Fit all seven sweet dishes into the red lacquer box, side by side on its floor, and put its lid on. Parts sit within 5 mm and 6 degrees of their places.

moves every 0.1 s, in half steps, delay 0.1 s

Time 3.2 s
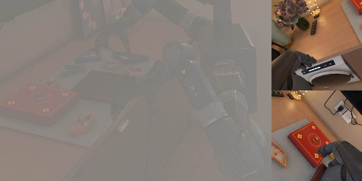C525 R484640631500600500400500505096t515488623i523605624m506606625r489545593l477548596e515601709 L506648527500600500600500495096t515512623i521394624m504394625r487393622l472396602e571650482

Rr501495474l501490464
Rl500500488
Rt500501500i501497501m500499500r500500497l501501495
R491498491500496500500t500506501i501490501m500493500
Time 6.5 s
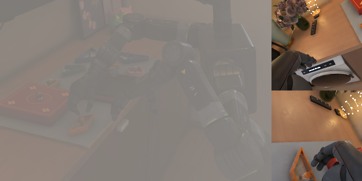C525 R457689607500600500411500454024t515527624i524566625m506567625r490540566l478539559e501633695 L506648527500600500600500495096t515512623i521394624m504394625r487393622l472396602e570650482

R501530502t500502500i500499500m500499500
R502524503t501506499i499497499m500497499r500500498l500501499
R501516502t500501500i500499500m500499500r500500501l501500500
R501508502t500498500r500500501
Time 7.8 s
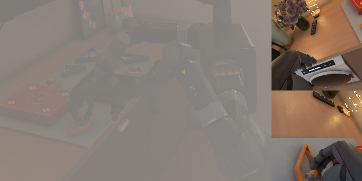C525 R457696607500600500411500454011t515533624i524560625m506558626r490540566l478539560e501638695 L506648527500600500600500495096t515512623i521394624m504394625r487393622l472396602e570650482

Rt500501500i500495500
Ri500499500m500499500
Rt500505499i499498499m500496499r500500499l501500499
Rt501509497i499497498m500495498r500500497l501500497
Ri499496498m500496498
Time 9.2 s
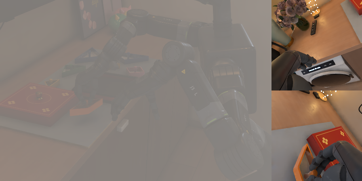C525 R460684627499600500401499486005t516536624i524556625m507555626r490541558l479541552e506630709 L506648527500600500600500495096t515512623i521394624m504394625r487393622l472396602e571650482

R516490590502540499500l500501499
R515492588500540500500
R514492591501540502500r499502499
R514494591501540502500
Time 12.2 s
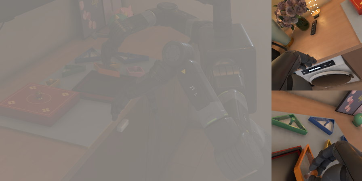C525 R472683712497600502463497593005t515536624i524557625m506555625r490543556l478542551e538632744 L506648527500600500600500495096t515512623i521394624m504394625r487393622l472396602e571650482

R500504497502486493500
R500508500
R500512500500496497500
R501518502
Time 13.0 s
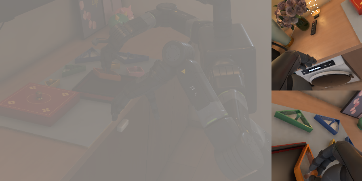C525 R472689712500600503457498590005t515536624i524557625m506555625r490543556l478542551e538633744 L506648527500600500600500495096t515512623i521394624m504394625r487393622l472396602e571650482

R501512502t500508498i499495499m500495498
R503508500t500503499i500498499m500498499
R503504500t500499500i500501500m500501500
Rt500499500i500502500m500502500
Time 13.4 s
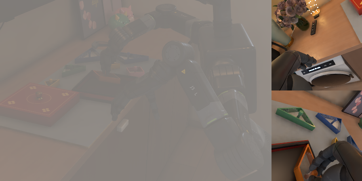C525 R472692712500600503457497590005t515535624i524557626m506555625r490543556l478542551e537634744 L506648527500600500600500495096t515512623i521394624m504394625r487393622l472396602e571650482

Rt500498500i500502500m500502500
Rt500498500i500502500m500502500
R501496502t500494500i500506500m500508500r500499501l500499501
R501478502t500492500i500509500m500510500r500499502l500500503
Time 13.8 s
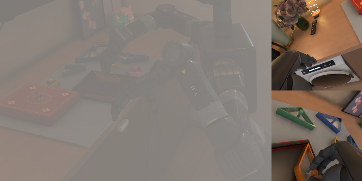C525 R472693711500600503457498590010t515533624i524559625m506557625r490543556l478542551e537634744 L506648527500600500600500495096t515512623i521394624m504394625r487393622l472396602e571650482

R504460509500502500500t500494500i500507500r500498506l501498505
R514458539500506500500r500499504l500499503
R523468572498508501500r501497504l501498505
R529480595498512501500m501501500r500498503l501499504
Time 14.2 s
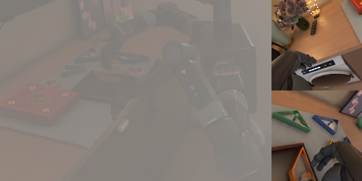C525 R473687715501600503458497591026t515526624i524567626m506567625r490541561l478540555e540632745 L506648527500600500600500495096t515512623i521394624m504394625r487393622l472396602e571650482

R531494601498512501500r500499503l501499503
R531498601500512500500
R533500602500512500500r500501501l500500501
R531498601500512500500r500501501
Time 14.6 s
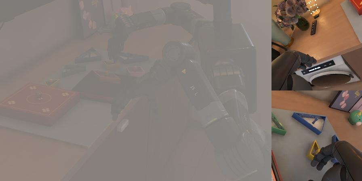C525 R480684738500600502467498594027t515526624i524568626m507568625r490539564l479539559e559633753 L506648527500600500600500495096t515512623i521394624m504394625r487393622l472396602e571650482

R531498601498512501500r500501501
R533500600498514501500r500501502
R534500601500514500500
R531500601500512500500r500500501
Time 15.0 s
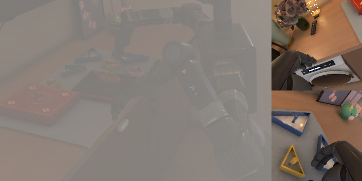C525 R486684757500600500475500597027t515526624i524568626m507568625r490540565l478539560e568634755 L506648527500600500600500495096t515512623i521394624m504394625r487393622l472396602e571650482

R530502599501512502500
R529504590501512502500
R525506578500510500500
R517510554500506500500
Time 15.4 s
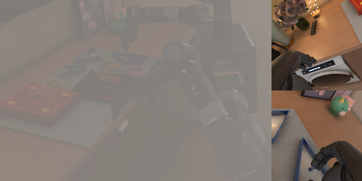C525 R493685777500600500484500599027t515526624i524568626m507568625r490540566l478539560e576635756 L506648527500600500600500495096t515512623i521394624m504394625r487393622l472396602e571650482

R509512533500504500500
R503508515
hold
hold
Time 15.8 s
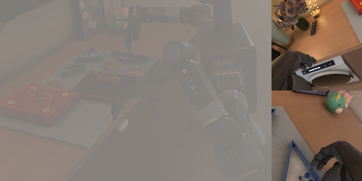C525 R495688786500600499487501599027t515526624i524568626m507568625r490540566l478539560e578635756 L506648528500600500600500495096t515512623i521394624m504394625r487393622l472396602e571650482

hold
hold
R500510497t500502500i500498500m500497500
R499520498t500503500m500499500r500500499
R499528498t501507499i499495499m499497499r500500498l500500498
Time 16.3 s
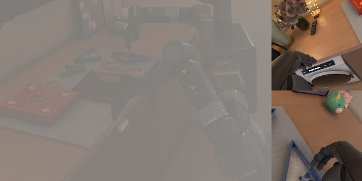C525 R495688786500600500487500599026t515526624i524567626m507568625r490540566l478539560e578635756 L506648527500600500600500495096t515512623i521394624m504394625r487393622l472396602e571650482

R499528498t500501500i500499500m500499500r499500500l501500500
R499524498t500504499i500497499m500497499r500500499l501500499
R500516500t499497501i500501501m500500501r500500501l500500501
R500508500i500501500
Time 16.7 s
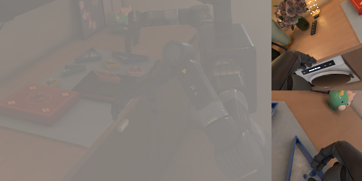C525 R495694786500600500487500599019t515531624i524564625m506565625r490540565l479539559e577636756 L506648528500600500600500495096t515512623i521394624m504394625r487393622l472396602e571650482

hold
Rt500499500
Rt500504500i500497500m500497500
Rt500506500i500496500m500494500
Ri500496500
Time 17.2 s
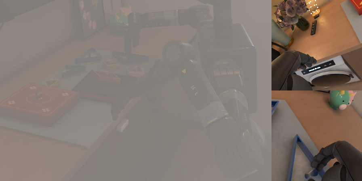C525 R495696786500600500487500599021t515529624i524564625m506565626r490540566l478539560e577636756 L506648527500600500600500495096t515512623i521394624m504394625r487393622l472396602e571650482

Rt500505500i500495500m500494500
Rt500505500i500496500m500494500
Rt500505500i500495500m500494500
Rt500500499i500495500m500499499
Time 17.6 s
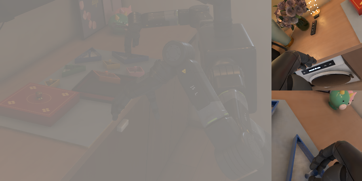C525 R495696786500600500487500599008t515535625i524559625m506558626r490540566l478539560e577636756 L506648527500600500600500495096t515512623i521394624m504394625r487393622l472396602e571650482

Rt501506498i499498499m500497498
Rt501512496i499496498m500494497r500500497l501501498
Ri499497498
R500494497m500495498r500500497l501501497
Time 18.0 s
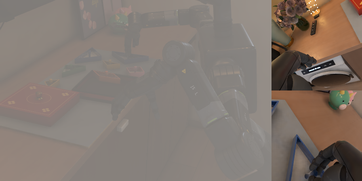C525 R495696786500600500487500599006t515536625i524557625m506556626r490540565l478539559e577636756 L506648528500600500600500495096t515512623i521394624m504394625r487393622l472396602e571650482

R499476496501496502500r500500497
R496454491501490502500l501500498
R486440468500480500500i499495498r500500497l500500498
R477436445500470500500
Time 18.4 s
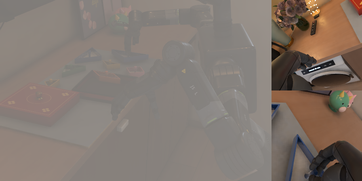C525 R494690784499600500482500598005t515537624i524558625m507557626r490540561l479540556e579636756 L506648528500600500600500495096t515512623i521394624m504394625r487393622l472396602e571650482

R469448431500464500500t501512496i499494498m499494497r500501497l500500498
R469462426500462500500t501513495m499493496l500501498
R468474422500462500500t501514495i498494498r500501497l500501498
R468480422498462501500l500501498
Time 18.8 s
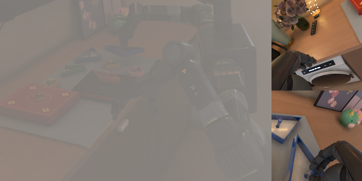C525 R489681772500600500461500592005t515537624i524558625m506556626r490541559l479540554e578635756 L506648527500600500600500495096t515512623i521394624m504394625r487393622l472396602e571650482

R467486420498462501500i498493498r500501498l500501498
R465488421498462501500
R465490421498462501500
R468490422500462503500r499502500e477492499
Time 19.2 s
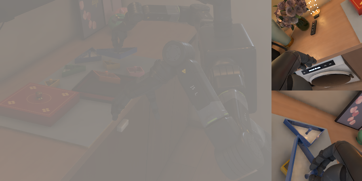C525 R482678755499600499437500577005t515537624i523558626m506556625r490542556l478542551e575635756 L506648527500600500600500495096t515512623i521394624m504394625r487393622l472396602e571650482

R467492420500462503500e473488500
R468494422500464503500
R468498422500464500500
R468496422500462500500
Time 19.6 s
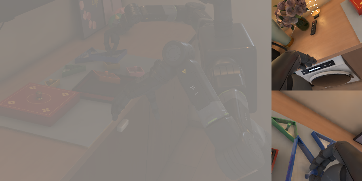C525 R475677738498600499418499557005t515537624i523558626m506556625r490543556l478542551e570633755 L506648527500600500600500495096t515512623i521394624m504394625r487393622l472396602e571650482

R467496420498462501500
R468498422500462503500
R468498422500462503500
R466496423500462503500e456488487
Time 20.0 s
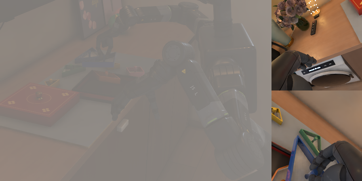C525 R468677722498600499405499532005t515537624i523558626m506556625r490543556l478542551e561633754 L506648527500600500600500495096t515512623i521394624m504394625r487393622l472396602e571650482

R466498423500462503500
R467502425501464502500
R471510430500466500500
R475512439498470501500t500513496i499492497
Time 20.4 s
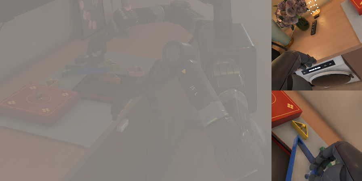C525 R461678706497600499400498505005t515537624i523558626m506556625r490543556l478542551e551631750 L506648527500600500600500495096t515512623i521394624m504394625r487393622l472396602e571650482

R483520460500478503500
R494522478500486503500
R499516491
hold
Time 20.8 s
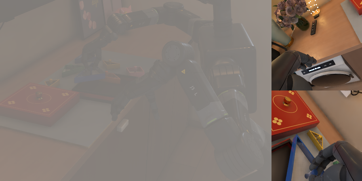C525 R457682696497600498401497488004t515537624i524557625m506556625r490543556l478542551e545632748 L506648527500600500600500495096t515512623i521394624m504394625r487393622l472396602e571650482

hold
hold
R504498502502500499500
R504502505
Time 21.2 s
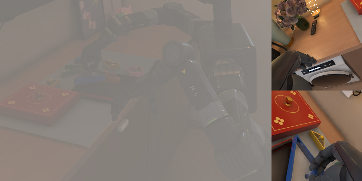C525 R456683695497600498401497488004t515537624i524557625m506556625r490543556l478542551e545633748 L506648527500600500600500495096t515512623i521394624m504394625r487393622l472396602e571650482

R504508505503500500500
R502512503
R503518500
R502520499
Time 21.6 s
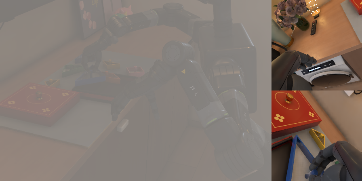C525 R457685696497600499401497487004t515537624i524557625m506556625r490543556l478542551e545633748 L506648527500600500600500495096t515512623i521394624m504394625r487393622l472396602e571650482

R502520499
R500520500m500494498
R503516500
R501512502t500510496i499495498m500496498
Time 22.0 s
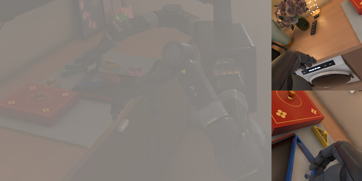C525 R457690696497600499401497488004t515537624i524557625m506556625r490543556l478542551e545635748 L506648527500600500600500495096t515512623i521394624m504394625r487393622l472396602e571650482

R501506502t500503499i499498499m500498499
R502504499t500499500i500501500m500500499
Rt500499500m500501500
Rt500498500i500502500m500502500
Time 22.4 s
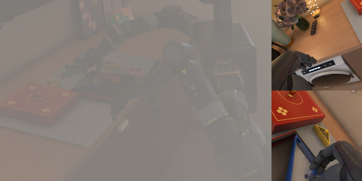C525 R457692696497600499401497488007t515535624i524559625m506557625r490543556l478542551e545636748 L506648527500600500600500495096t515512623i521394624m504394625r487393622l472396602e571650482

Rt500498500i500503500m500503500
R503496500t500494500i500506500m500507500r500499501l500499501
R501476502t500491500i500509500m500511500r500500503l500500503
R494456499i500506500m500510500r500499504l500499504
R463456497499508498500m500504500r501497504l501497504e468480484
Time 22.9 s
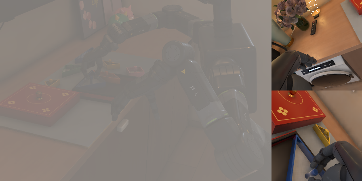C525 R457691696497600499401497488019t515530624i524565625m506564625r490543557l478541552e545635748 L506648527500600500600500495096t515512623i521394624m504394625r487393622l472396602e571650482

R428468493500516497500r500498505l501498505e438480466
R403484489500522497500r500500503e419486450
R395494488502524499500m500499500r500501503
R393496489502524499500r500500502l501500502
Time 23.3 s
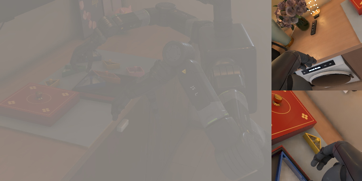C525 R444684695499600499400499497027t514526624i524568625m506568625r490541563l478539558e534632741 L506648527500600500600500495096t515512623i521394624m504394625r487393622l472396602e571650482

R396498489500524500500r500499502
R403502489501524502500
R417506491501520502500
R442512495501514502500
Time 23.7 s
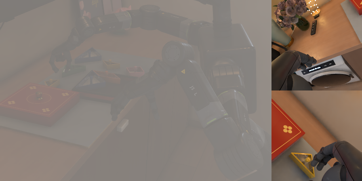C525 R422685692500600500401500515027t514525624i524568625m506568625r490541565l479539560e517632725 L506648527500600500600500495096t515512623i521394624m504394625r487393622l472396602e570650482

R466516498501510502500
R486510501
hold
hold
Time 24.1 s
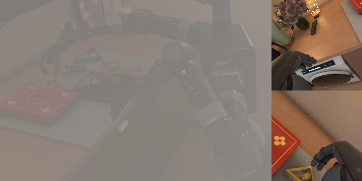C525 R413687691500600500402500522027t514525624i524568625m506568625r490540566l479539560e510634716 L506648527500600500600500495096t515512623i521394624m504394625r487393622l472396602e570650482

R502500503500500500500
hold
hold
R503508500t501503500i500498500m500497500
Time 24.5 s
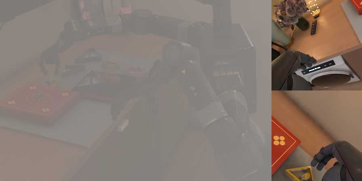C525 R413688691500600500402500522027t514525624i524568625m506568625r490540566l479539560e510634716 L506648527500600500600500495096t515512623i521394624m504394625r487393622l472396602e571650482

R503520500t501504499m500498499l500500499
R501530502t500502500m500498500l500500499
R501530502t500503500i499499500m500499500
R501524502t500506499i499497499m500497499r500500498l500500499
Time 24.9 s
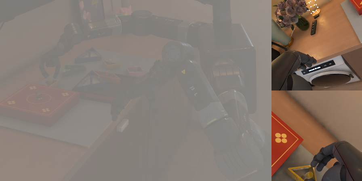C525 R413692691500600500402500522022t515529624i524566625m506566625r490540566l479539559e510636716 L506648527500600500600500495096t515512623i521394624m504394625r487393622l472396602e571650482

R501516502t500499500i500499500m500499500r500500501l500500501
R501506502t500498500m500501500r500500501l500500501
Ri500501501
R503498500
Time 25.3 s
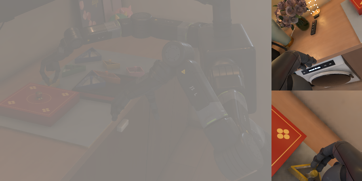C525 R413696691500600500402500522020t515530624i524564625m506564625r490540566l478539560e510638715 L506648527500600500600500495096t515512623i521394624m504394625r487393622l472396602e571650482

Rt500504500i500495500m500496500
hold
Rt500504500i500494499m500496500
Rt500503500i500495500m500496500
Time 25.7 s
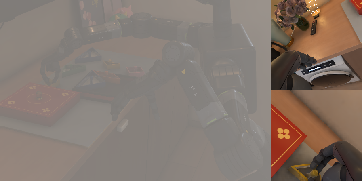C525 R413696691500600500402500522015t515531624i524561626m506562625r490540566l478539560e510638715 L506648527500600500600500495096t515512623i521394624m504394625r487393622l472396602e571650482

Rt500503500i500495500m500496500
Rt500503500i500496500m500496500
Rt500504500i499500500m500495500
Rt500499500i500501500m500495500
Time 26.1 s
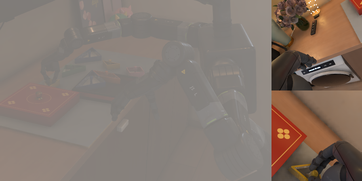C525 R413696691500600500402500522008t515534624i524557626m506558625r490540566l478539560e510638715 L506648527500600500600500495096t515512623i521394624m504394625r487393622l472396602e571650482

Rt500503499i499497499m500499499
Rt501508497i499494498m500498498r500500497l501500498
R504486502t500507498i499496499m500500499
R506464501m500499499r500500497l501500497
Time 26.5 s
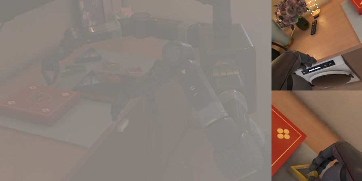C525 R413696691500600500402500522007t515534624i523556625m506557625r490540566l479539559e510638715 L506648527500600500600500495096t515512623i521394624m504394625r487393622l472396602e571650482

R522440496498498501500t501507498i500496499m500497499r500500497l501500497
R553430488r500500497
R580436484500498500500t501508498i499495498m500496498r500500497l500500498
R599452480500496500500t501509497i498495498r500500497l500500498
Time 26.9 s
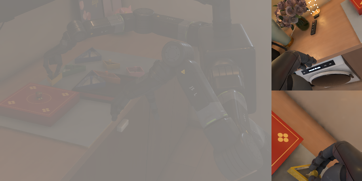C525 R420684689499600500402499521006t515535624i524556626m507557625r490540561l479539556e516631724 L506648527500600500600500495096t515512623i521394624m504394625r487393622l472396602e571650482

R607468477498496501500t501510497i498494498m499495498l500500498
R611480476m499496498r500501497l500501498e553482553
R610486474499496498500l500501498
R613492475499496498500
